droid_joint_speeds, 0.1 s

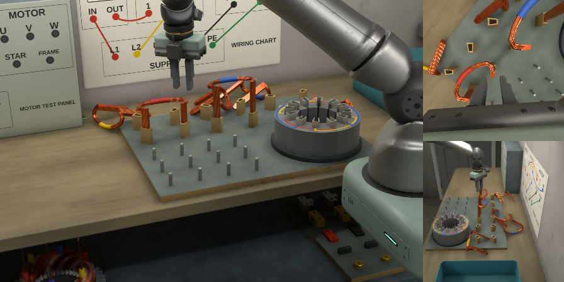R joints 32 51 -49 82 38 63 43, 311 -538 953, -5 -4 -100, -77 64 1, 23. Torso joints 532. Base. Camera 739 982 1532, -28 -86 -42, -95 32 -2

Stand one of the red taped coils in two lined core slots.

[0.00, 0.01, 0.01, 0.01, 0.01, -0.02, -0.01, 0.79, 0.000, 0.000, 0.000, 0.00]
